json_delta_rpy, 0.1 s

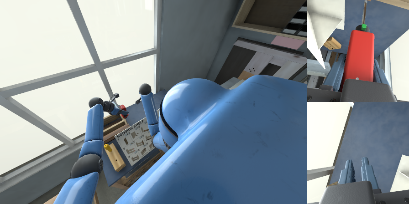R 469 -539 1170, 34 -47 -82, -94 -16 -30, 17. L 522 -331 1156, -17 -59 -79, 96 -28 0, 46. Base. Head -55 47. Camera 75 -65 1761, 39 -56 -73, -82 -57 0

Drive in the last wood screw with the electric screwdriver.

{"left": {"grip": 0.39}}
